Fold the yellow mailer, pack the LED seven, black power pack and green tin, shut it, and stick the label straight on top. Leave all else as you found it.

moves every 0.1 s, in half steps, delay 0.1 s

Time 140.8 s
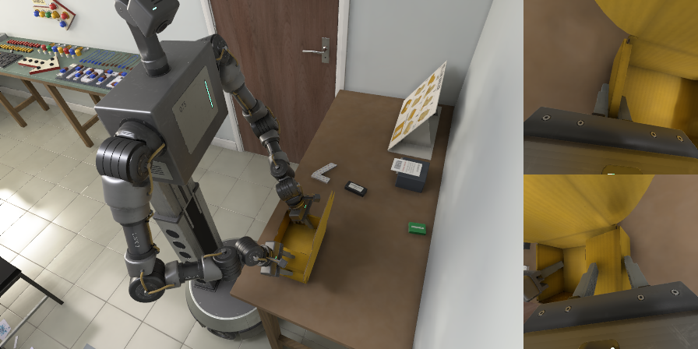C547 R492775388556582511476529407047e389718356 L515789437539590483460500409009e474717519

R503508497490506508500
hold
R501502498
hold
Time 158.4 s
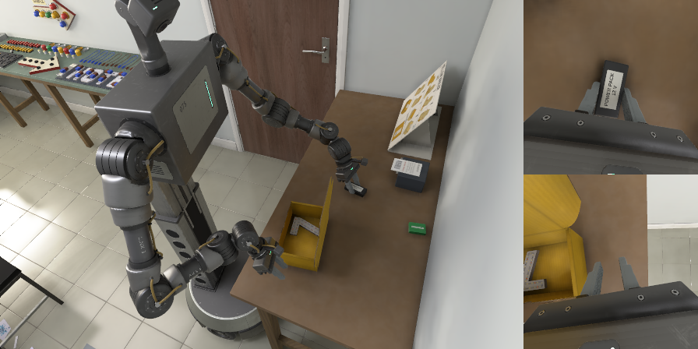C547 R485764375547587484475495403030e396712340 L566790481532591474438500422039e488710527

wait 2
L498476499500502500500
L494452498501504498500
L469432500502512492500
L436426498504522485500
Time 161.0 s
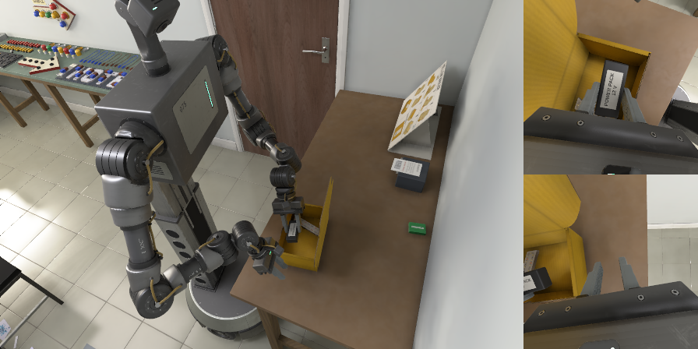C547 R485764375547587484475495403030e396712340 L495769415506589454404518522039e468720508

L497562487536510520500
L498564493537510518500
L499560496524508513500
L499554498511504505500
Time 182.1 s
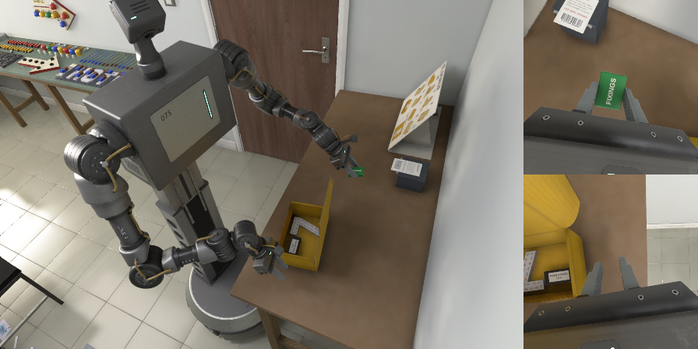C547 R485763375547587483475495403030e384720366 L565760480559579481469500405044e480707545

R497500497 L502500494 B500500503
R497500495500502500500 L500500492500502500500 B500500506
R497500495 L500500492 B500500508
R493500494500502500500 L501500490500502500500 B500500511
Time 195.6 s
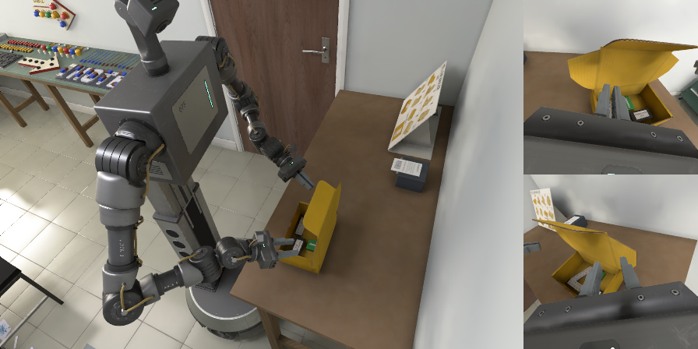C547 R496739384588541525527500404040e379706335 L517742451562538432426500433013e455710560

R500500500500500500500 L513494528501504502530
L501498502500500500500
hold
R500500500
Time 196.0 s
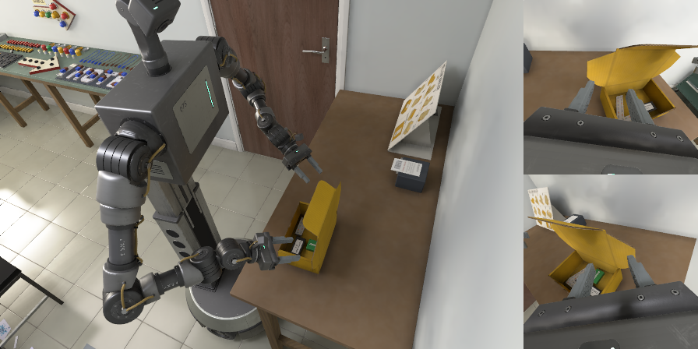C547 R496740384588541524526500404058e379706335 L520740459558541429423500436058e461702569

hold
hold
hold
hold
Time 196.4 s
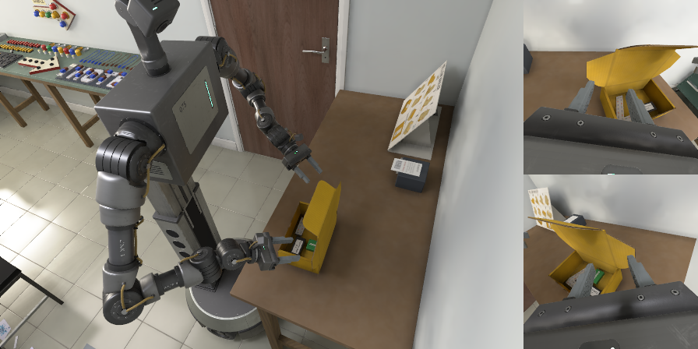C547 R496740384588541524526500404058e379706335 L520740459558541430423500436058e461702569

hold
R512504487499506502513 L531504492502506501513
R523506477499512504500e518506503 L564508486503512503500
R533510469498514506500 L587510484503516503500
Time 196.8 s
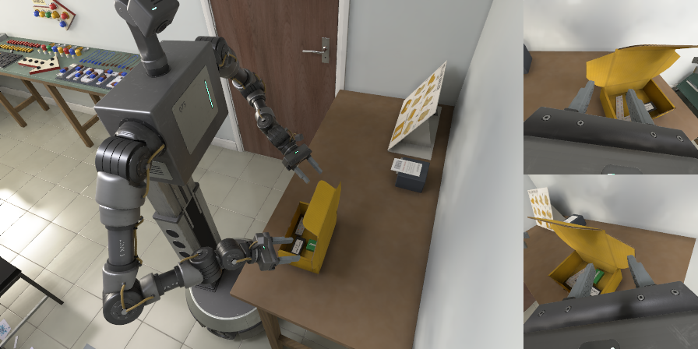C547 R497740383588541523525500403058e380706336 L521740458557541429422500437058e463702568

R537512471498514506500 L585512483505516503500
R543516480499506504497 L565514474503514503497
R547516494500498500483 L545516462502512501484
R549520503500492500500 L530520456500508500500
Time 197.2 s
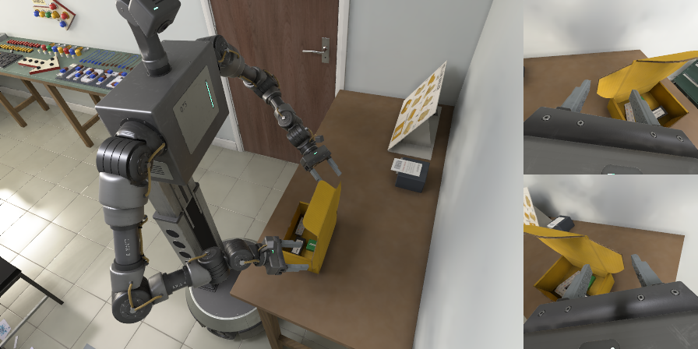C547 R504742378588544516517500402069e385708337 L537742455549544425416500445071e477699564

R548520507 L525520459500506500500
R531512506500496500500 L517514474
R514504504
hold
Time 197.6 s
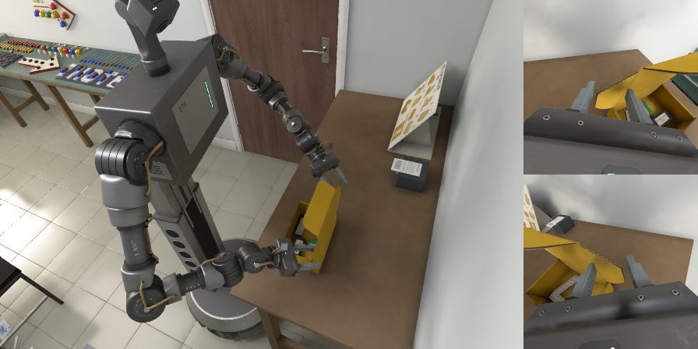C547 R513746379588544519521500402054e394710338 L543746447546544423414500449055e482701556

R498498501500500500485 L496498501500500500485
hold
hold
hold
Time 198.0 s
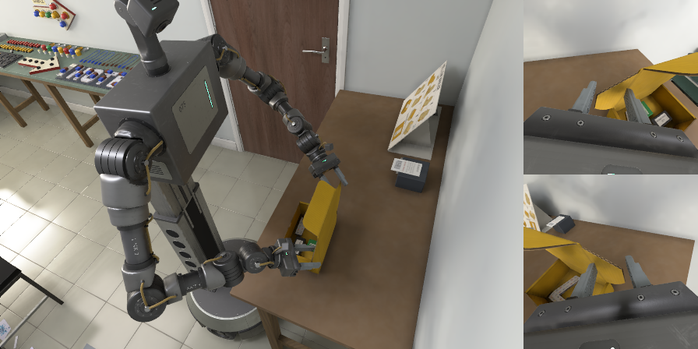C547 R513746379588544519521500402039e394710338 L542745447546544423414500449040e482701556

R498500499500500500486 L499500502500500500486
R487500501 L492500508
R480502507500500500490 L481502509500500500489
R475502510499502502500 L476502512502498501500
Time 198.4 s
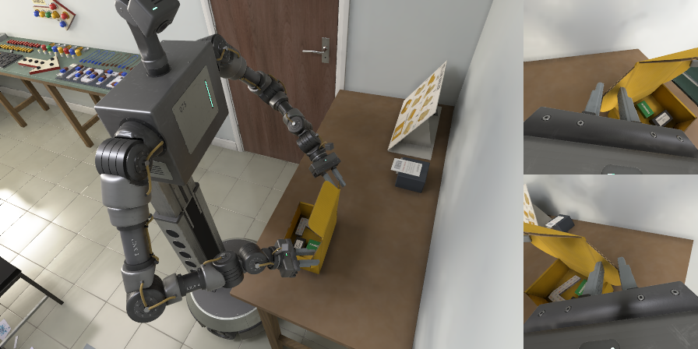C547 R511745379588544519521500402020e392710337 L542745448546544422414500449021e481701557

R475504510499504504491 L476504514503496503493
R478504513498510508500 L477502508507490504500e487500509
R480504511497516510494 L477504508509484505493e484506504
R481504516499520512494 L474504503509480505493e478514496
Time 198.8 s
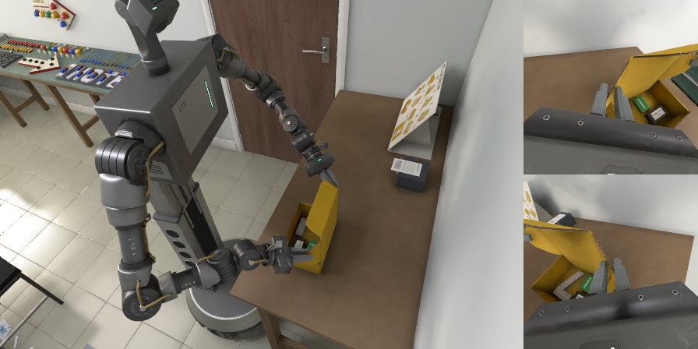C547 R507746382587546517519500402010e389711341 L536746449547546425415500447011e479701559

R484504514499524512500 L478504505509476506500e472524488
R487504519499528512500 L480502499511472507500e463532476
R489504520499532512500 L479502494511468507500e456542463
R492502521499534512500 L480502490509466506500
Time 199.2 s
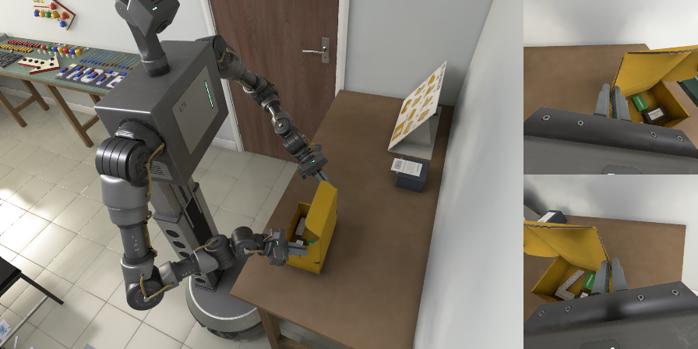C547 R505746385586551506507500400006e387716350 L532746449554551433422500437006e475705557

R494502521501534511490 L480502489508466508500
R499502520502534509500 L485500486506466508500
R502502517502536507500 L488502484505464505500
R503504519501538504500 L490502483501464502500
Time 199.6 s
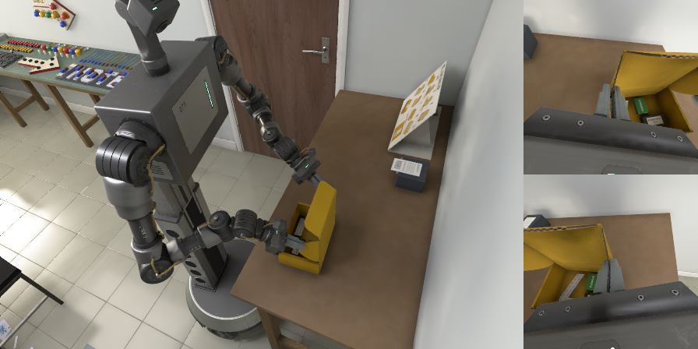C547 R504746390581557486483500401002e389724380 L528746446565558451440500420005e463716542

R503504519501536504500 L490502485502464501500
R503504513501524504500 L492502490502474501495
R502504507
hold
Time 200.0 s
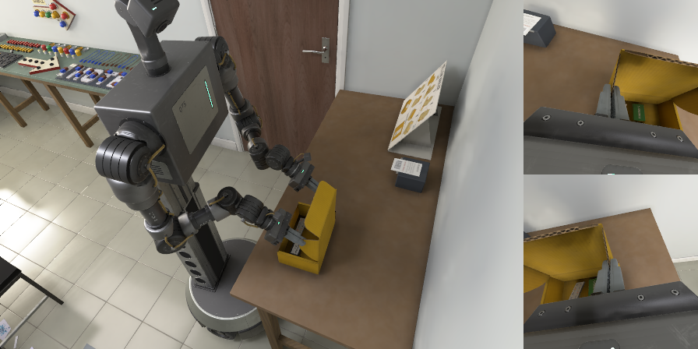C547 R504746393576558470463500407002e394724397 L526746444573559465456500410003e454722527

hold
hold
hold
R486514505499498498500 L484510504497498495500
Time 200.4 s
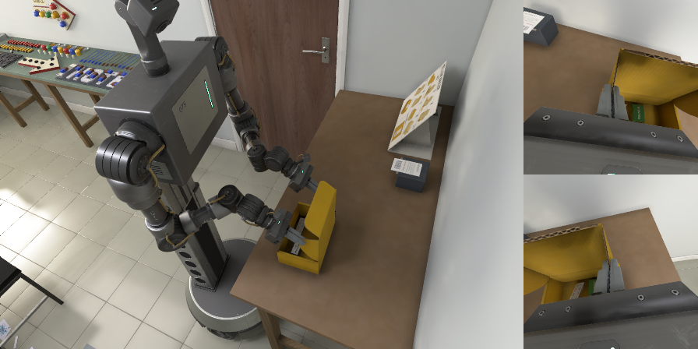C547 R504746393576558470463500407002e394724397 L526746444573559465457500410002e454722527

R472524511496496491500 L466518510495494488500
R460534516494496484500 L453532514493494481500
R459544516493498481500 L452540516491496479500e456498525
R460552516492500477500 L457548515489498478500
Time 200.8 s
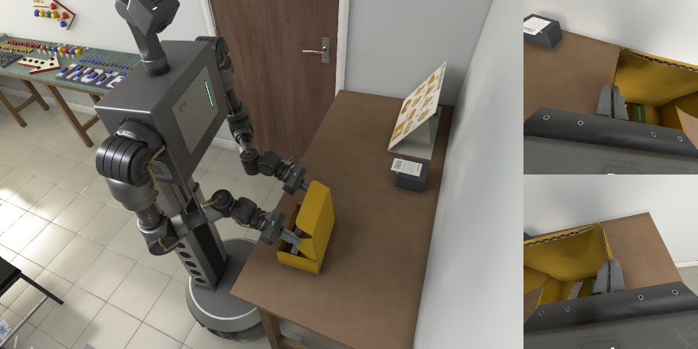C547 R498750395583546468464500407002e384723393 L520750446582546465460500408002e445722530

R465558515492502477500 L463554515489500478500
R470564513493502480500e482498497 L468560512491500481500
R477568510494502482500 L473564509493498481500
R484570506494500484500 L480566505492498483500
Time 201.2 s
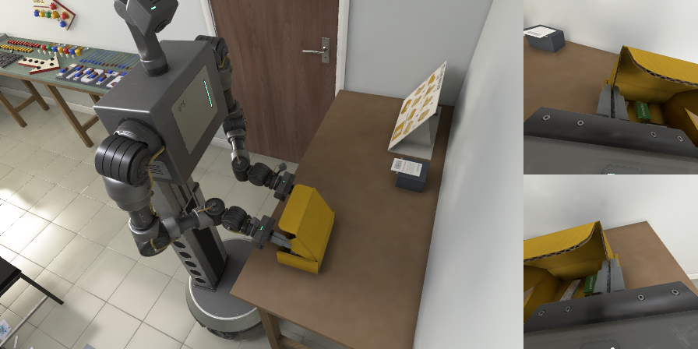C547 R491759398589527464462500407002e379722393 L513760449588528462461501408003e439722532

R491566504495500488500 L487562503493498488500
R496548501497500495500 L494544500497500495500
hold
L502508499501502504500
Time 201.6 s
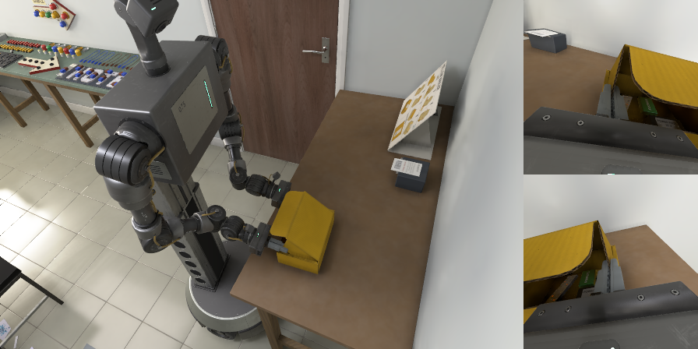C547 R489767399591518463462499407002e381722396 L511767450591519463462501408002e436723527

hold
hold
hold
L502504499501500504514
hold
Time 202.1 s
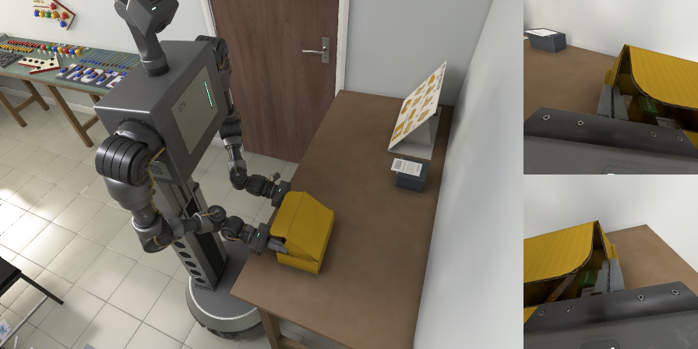C547 R489767399591518463462499407002e381722396 L511767450591519462461501408002e436723527

hold
hold
L484500506499502502500
L451498520499506502500
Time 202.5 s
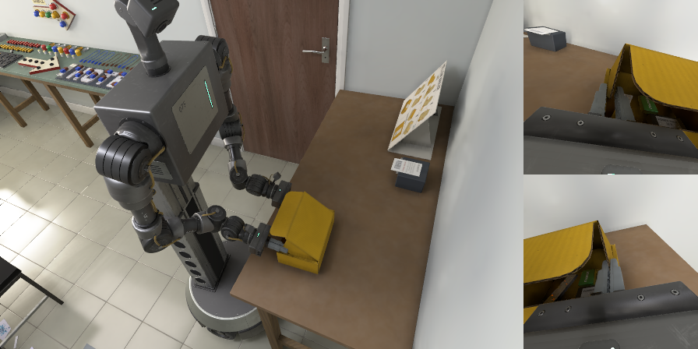C547 R489767399591518463462499407002e381722396 L511768450590520462461501408016e436723528

R505508497 L428492545501512502500
L425486571503520505500e489464617
L444474570509526505538
L467462539518528503500
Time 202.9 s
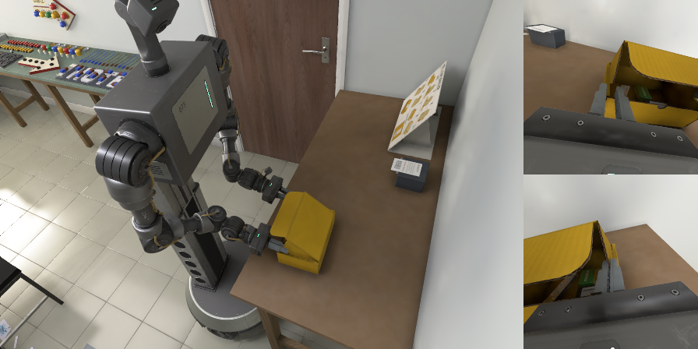C547 R490767399591519463462499407002e381722396 L498766459586523454453501412016e433717547

L484452506525528498500
L489448493528528497500
L490448491530528496500
L489450493530526496500
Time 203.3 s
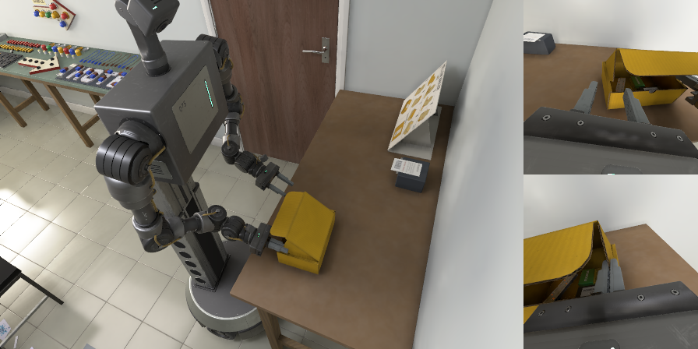C547 R490767399591519463462499407002e381722396 L494756462576532444437515423054e440711559

L490452489528526495500
L494458482528526497500
L497468472528528497500
L500480461530528496500
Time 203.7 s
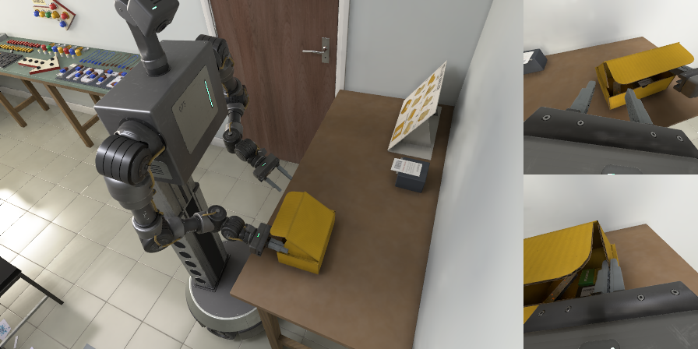C547 R490767399591519463462499407002e381722396 L492748460568540439427528438054e444709563

L502488453530528496500e544512475
L504492445530526498500e545518462
L504494445530526498500e545518456
L505496443530526498500
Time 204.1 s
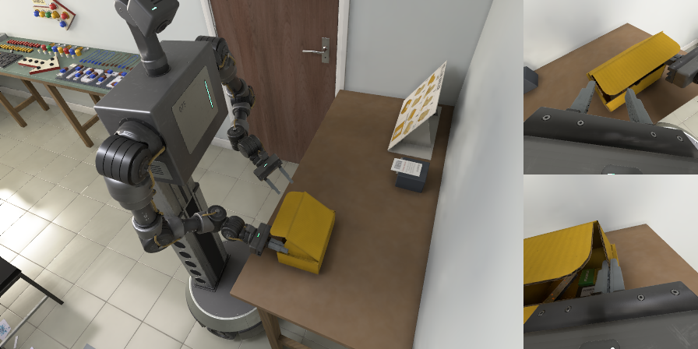C547 R490767399591519463462499407002e381722396 L492745450556553436418542462054e454711557

L505496443530526498500
L505494443528526497500
L504494445528526497500
L504496445530528498500
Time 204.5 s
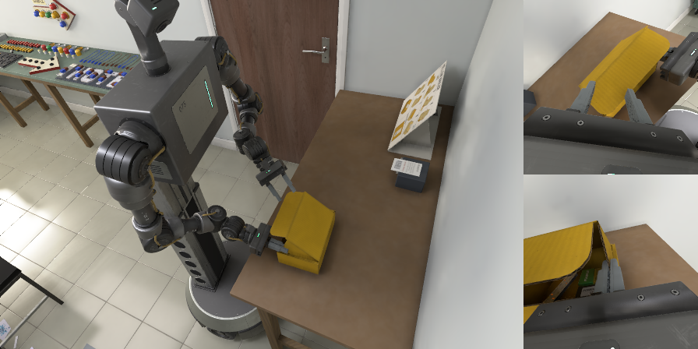C547 R490767399591519463462499407002e381722396 L493744441548562438414548482054e460714549

L507506450528524497500
L509522457524520496500
R502506499503500503514 L508536471517514498500
L504540485e522496489
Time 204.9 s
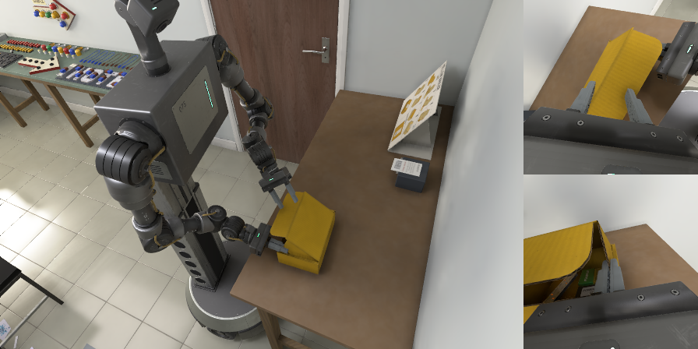C547 R490767399591519463462499407002e381722396 L494746431540573444415552507054e473715537

R484504506503498503500 L503532495e509498498
R451496520503494503500 Le499500502
R432494507503488505484
R438490467503480511500
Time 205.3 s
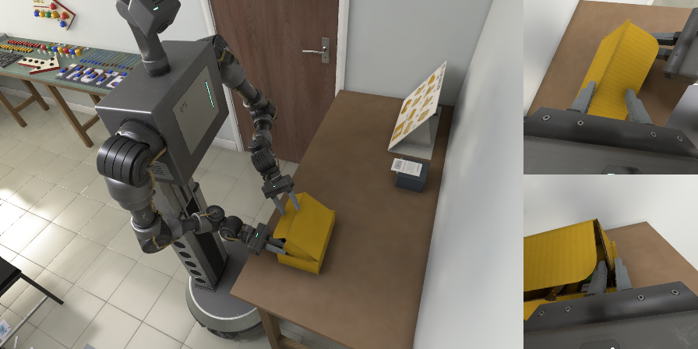C547 R484767401591521465464500407016e374721394 L495751429538574445415551510054e474714537

R474486441503474519500
R519478445503472528500
R554470461499474533500
R564466471497474534500
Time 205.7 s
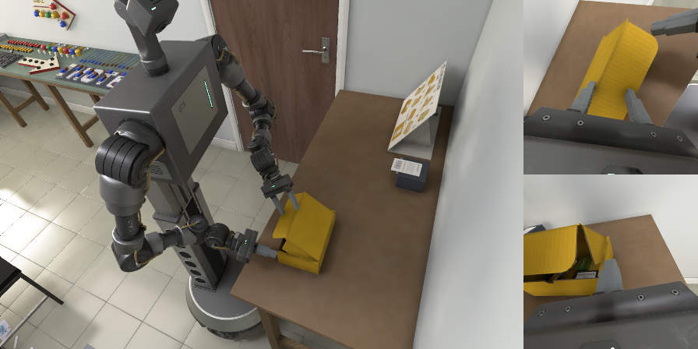C547 R481764391592535480480498402000e370718372 L494751429538574445415551510054e474714537

R562464475495476536500e559496412
R561466473495476536500
R561472475497476534500
R561480481497476534500 L501502498
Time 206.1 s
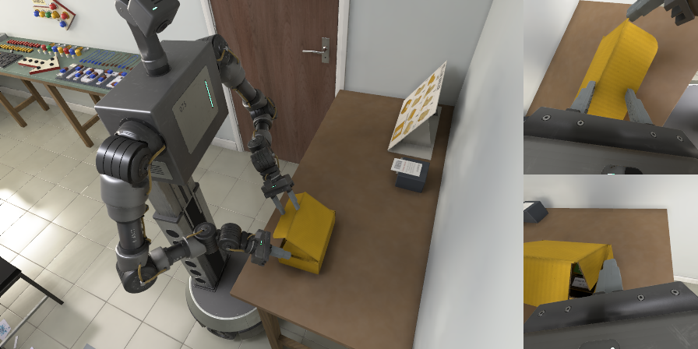C547 R494757387583555494498492400000e383717355 L495751430538574445415551510054e474714537

R561492498497476536500
R562508515497476536500
R564520525497476536500
R564528532496476538500
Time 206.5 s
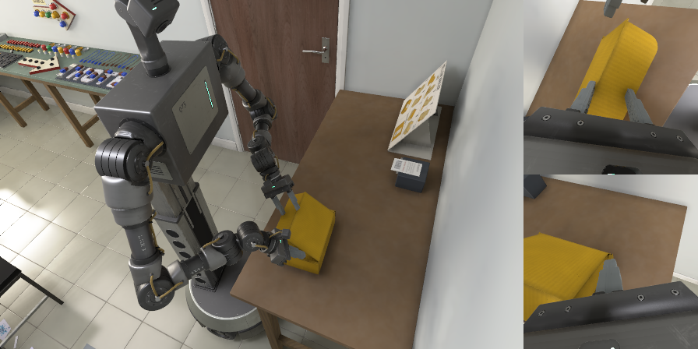C547 R504756386571571503513491401000e397715347 L495751429538574445415551510054e474714537

R564528534496476538500
R563528535497476536500
R561528537497474536500
R561528537496474538500
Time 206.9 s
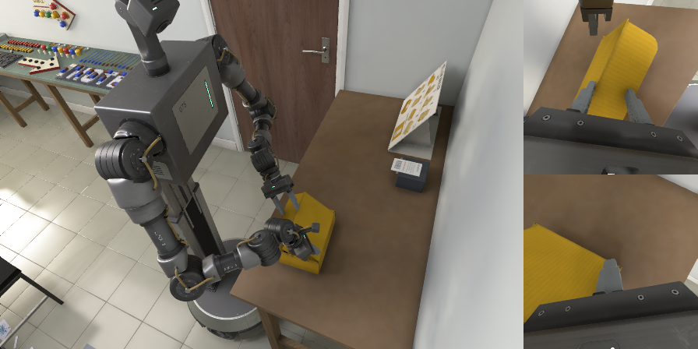C547 R518762393549587510532493406000e428715358 L495751429538574445415551510054e474714537

R552538537498478532500
R542558536498484524500
R519562530498490514500
R494540521
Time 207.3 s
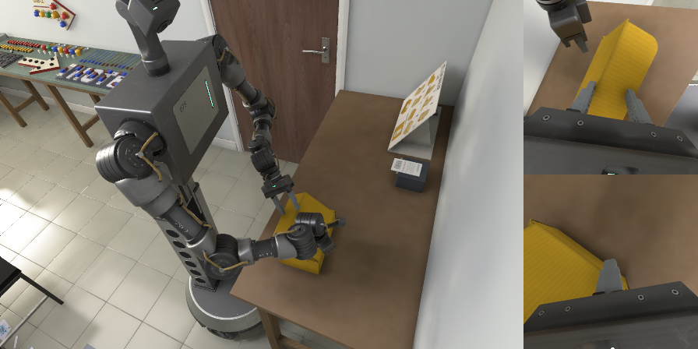C547 R528770400529595514545499411000e447709367 L495751429538574445415551510054e474714537

R480518511
R484506506500500500500
hold
hold
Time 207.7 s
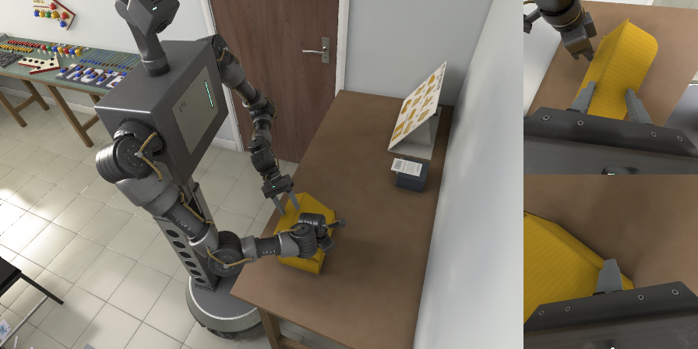C547 R526774402528595514546500411000e446710367 L495751429538574445415551510054e474714537

hold
L512512495
L523522490
L530530487
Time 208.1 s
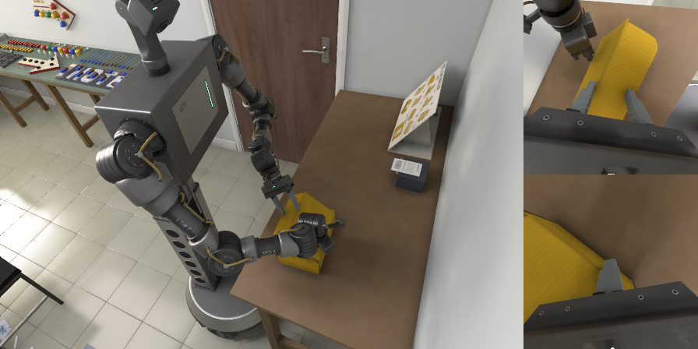C547 R526774401528595514546499411000e446710367 L495752429538574445415551510054e474714537

L533536484
L534540480
L535540476
L528538474
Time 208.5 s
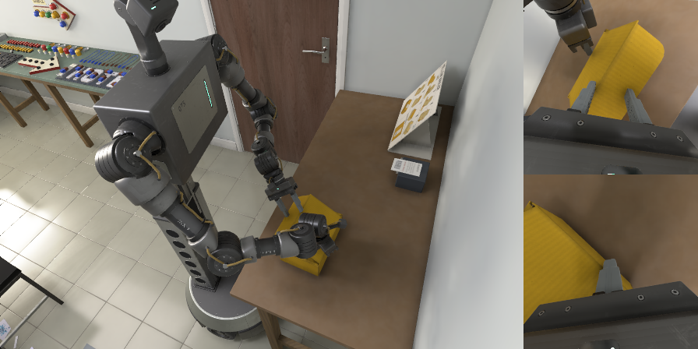C547 R527773399529595512545497411000e446709366 L498756430539574446415552510053e474714536

L510530484
L498520499
L493516504
L490514506
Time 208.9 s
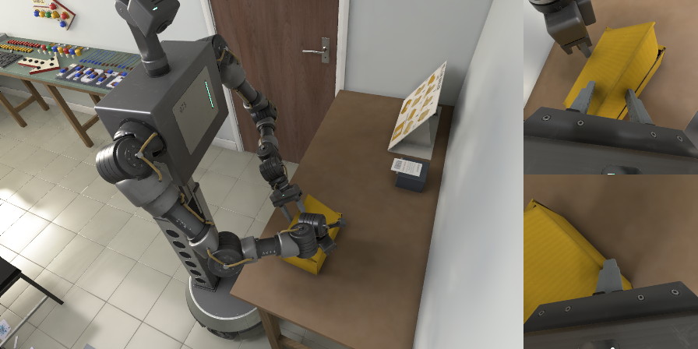C547 R526774401528595514546499411000e446710367 L501762427538574445415551510054e474715534

L486510507
L473502509
L463494515
L465500514
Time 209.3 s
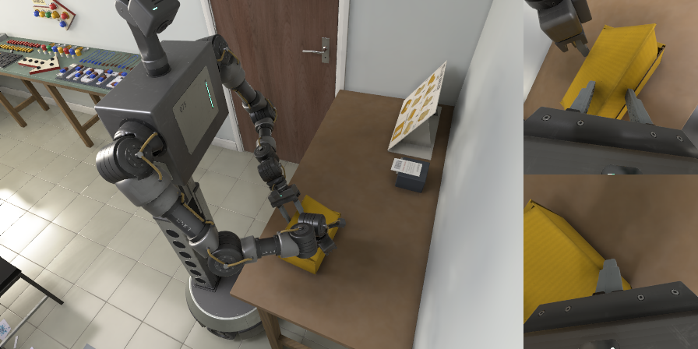C547 R526774402528595514546500411000e445710367 L498763428538574445415552510054e472715536

L477516510
L484536506
L486548505
L491550504
